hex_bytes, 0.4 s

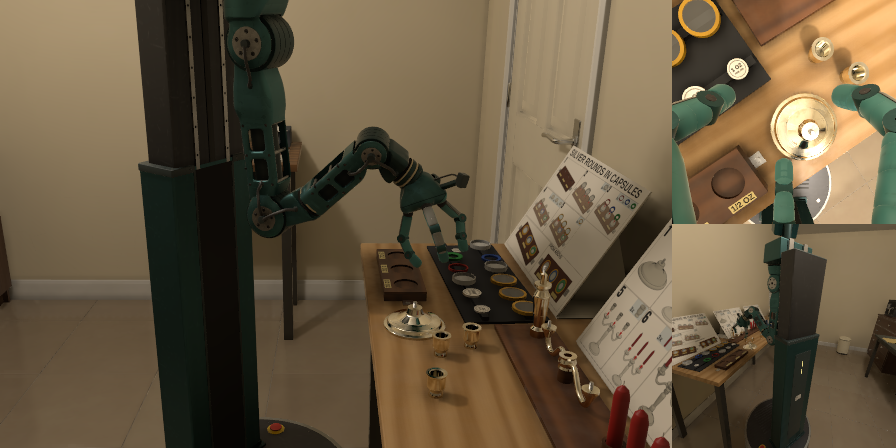R 203 462 1200, 31 89 -32, -86 12 -50, 90, tips 0 -54 152, 46 27 153, -46 27 153. Base. Camera 602, 0 32 95, 100 0 0

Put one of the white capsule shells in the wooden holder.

5404748C47B853357F622800800800800800800800800800800800800
